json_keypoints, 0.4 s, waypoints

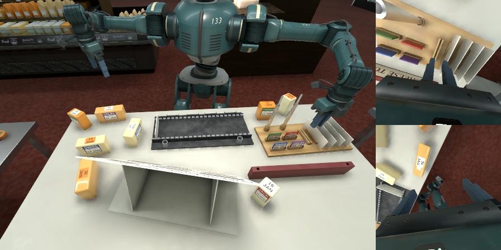R 300 -422 233, 0 1 -100, -56 -83 -1, 110. L 342 507 107, -1 0 -100, -41 91 0, 18. Base. Camera 894 108 595, -67 -15 -73, -20 98 -2
{"right": {"points": [299.7, -423.3, 352.8, 335.9, -367.9, 233.5, 263.2, -475.7, 232.2]}, "left": {"points": [343.0, 506.7, 226.7, 334.4, 524.2, 106.8, 350.2, 489.5, 106.7]}, "base": [0.0, 0.0, 0.000]}

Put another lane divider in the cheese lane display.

{"right": {"points": [299.7, -423.1, 352.8, 335.9, -367.8, 233.4, 263.3, -475.6, 232.3]}, "left": {"points": [327.2, 533.0, 210.4, 321.1, 551.3, 90.5, 332.1, 514.8, 90.4]}, "base": [-0.2, -0.2, 0.000]}
